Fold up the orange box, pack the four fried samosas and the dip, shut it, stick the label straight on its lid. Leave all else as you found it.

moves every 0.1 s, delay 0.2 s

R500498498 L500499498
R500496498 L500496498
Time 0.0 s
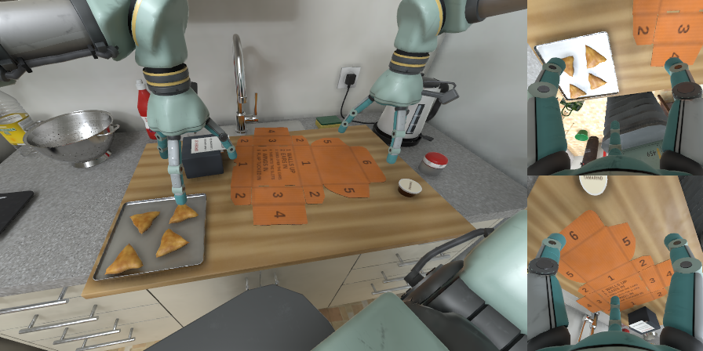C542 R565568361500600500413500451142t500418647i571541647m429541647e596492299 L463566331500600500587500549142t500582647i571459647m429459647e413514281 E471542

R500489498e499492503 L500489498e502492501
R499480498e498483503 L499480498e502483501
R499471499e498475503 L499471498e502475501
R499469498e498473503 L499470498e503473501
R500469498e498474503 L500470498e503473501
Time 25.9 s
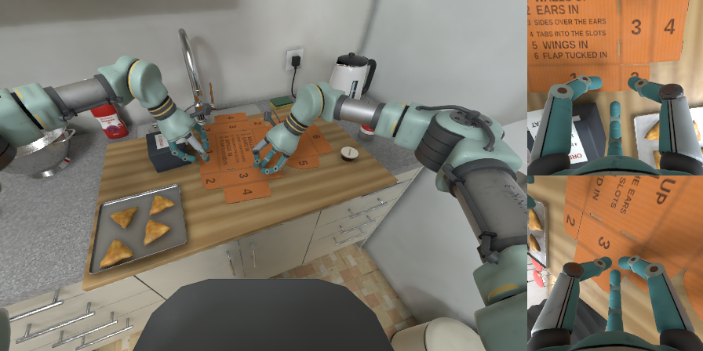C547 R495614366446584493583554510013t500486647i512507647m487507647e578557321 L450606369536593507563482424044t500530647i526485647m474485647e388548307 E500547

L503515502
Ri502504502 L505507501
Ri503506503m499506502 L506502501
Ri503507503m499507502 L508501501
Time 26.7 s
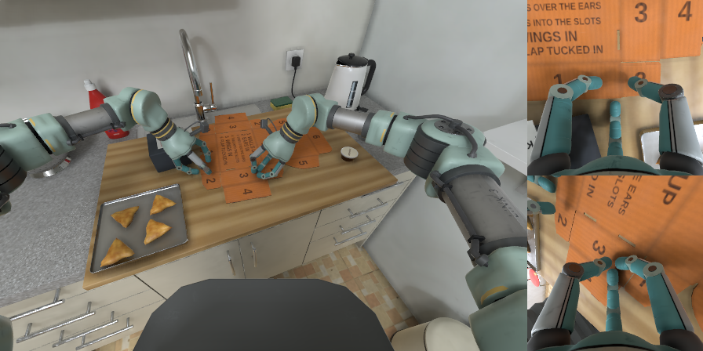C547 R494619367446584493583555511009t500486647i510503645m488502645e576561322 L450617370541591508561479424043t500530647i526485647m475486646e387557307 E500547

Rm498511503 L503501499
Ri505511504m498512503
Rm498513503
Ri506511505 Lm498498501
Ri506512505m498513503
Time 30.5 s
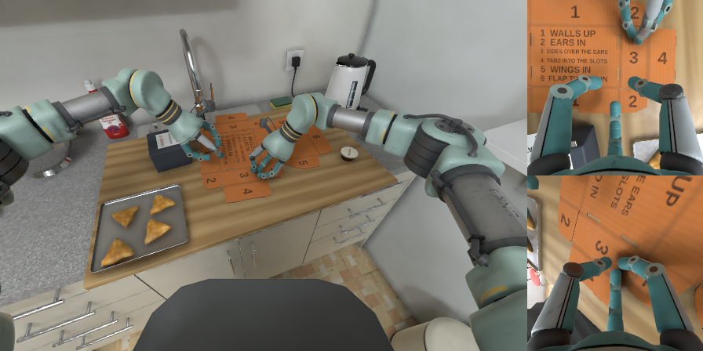C547 R493619367445583493583555512011t500486647i511507646m489507646e576561323 L462603373550586513563474427043t500530647i526485647m475486647e389553309 E500547

Ri516513506 L531514510498483507500
L525518508499484504500
Ri517514507m489516506 L518516506500486501500
L511512504500490500500
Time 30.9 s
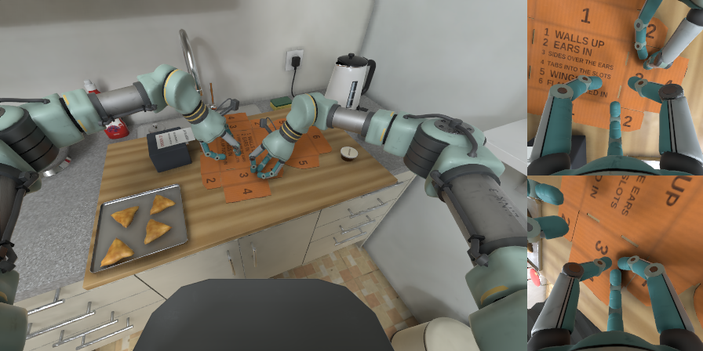C547 R493619367445583493583555512011t500486647i511507646m489507646e576561323 L473606377538590519579479443043t500530647i526485647m474485647e399551315 E500547

L506507502
Rm488516506 L503503501500498500500
L502501500
hold
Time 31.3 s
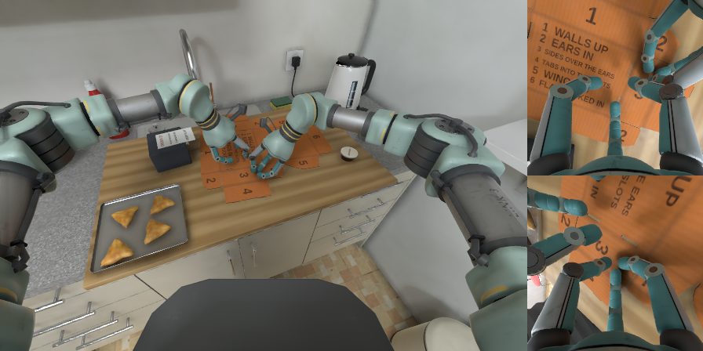C547 R493618367445583493583555512011t500486647i511507647m489507646e576561323 L477610378535591523585479452043t500530647i526485647m474485647e403553318 E500547

Ri518514506 L500496499500501500500
Rm487515506 L496482499499505503500
L490465499498510506500
L480453499496515508500
L471453501496517509500
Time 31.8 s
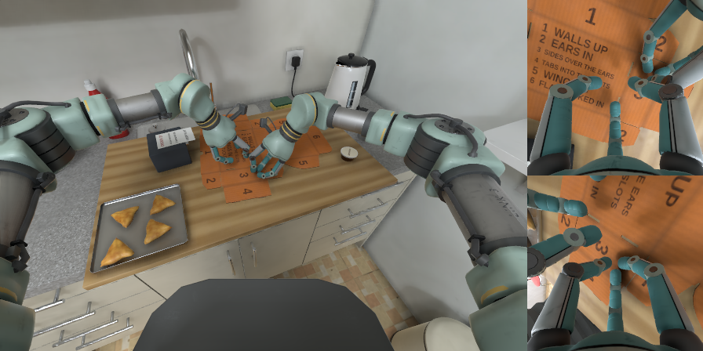C547 R493618367445583493583555512011t500486647i512507647m489507646e576561322 L476609378535591522585479451043t500530647i526485647m474485647e404552318 E500547

Rm486515506 L463473505496517509500
L459497508496515509500
L462514509496513508500
L470516508497510506500
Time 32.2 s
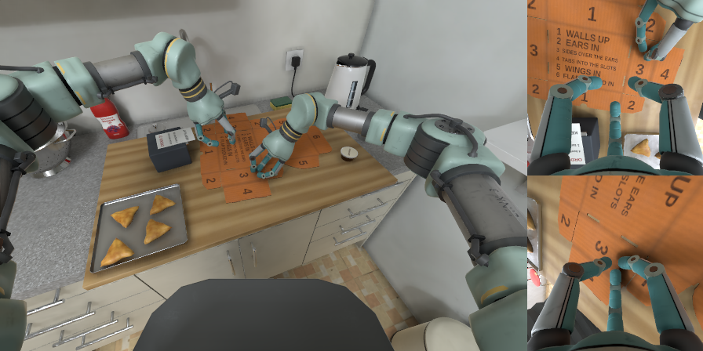C547 R493618367445583493583555512012t500486647i512507647m489507647e576561323 L467594378529595512575486436043t500530647i526485647m474485647e404539317 E500547

Ri515514505 L483510505499507503500
Ri513514505
Rm488516505 L499500500500501501500
Ri512514505
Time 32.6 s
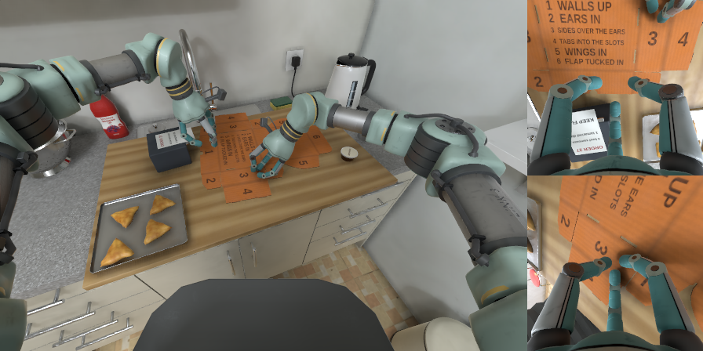C547 R493618367445583493583555512014t500486647i515507647m487507647e576560322 L455599381523597505567488427043t500530647i526485647m474485647e405539317 E500547

Ri511514505m488515504
L501500498499496500500
Ri510514505 L500499493493480497500
Ri510514505 L499498488487461495500
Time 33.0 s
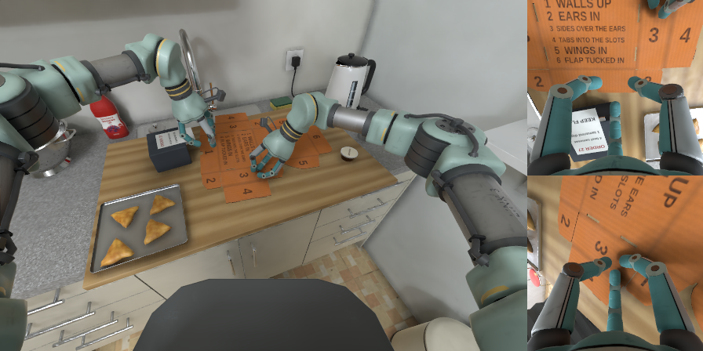C547 R493618367445583493583555512014t500486647i515507647m487507647e576560322 L455599381522597505566489426043t500530647i526485647m474485647e406539318 E500547

Ri509514505m490515505 L498497484483448493500
L497497482481443493500
Ri508514505m491514505 L497497482480442493500
L497498482480442493500
